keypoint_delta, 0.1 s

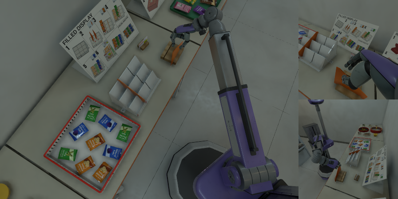R 157 938 649, -19 91 -37, -91 -2 41, 24, tips 15 28 121, 23 67 123, 6 67 123, -9 31 78, -18 32 71. Base. Camera 1097, 1 94 34, 100 -1 0

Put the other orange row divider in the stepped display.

R500520498505500500497500503t500500500i501500499m500501501r500500500l501500500
